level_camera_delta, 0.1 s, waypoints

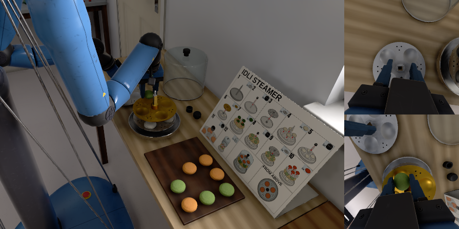R -60 628 912, -5 99 13, 95 0 31, 40. L -175 682 1050, 44 87 23, 47 0 -88, 46. Base. Camera 744, 3 63 78, 100 -5 0

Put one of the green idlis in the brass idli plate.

R499516500500500499498 L500499500500501500500 B500500500
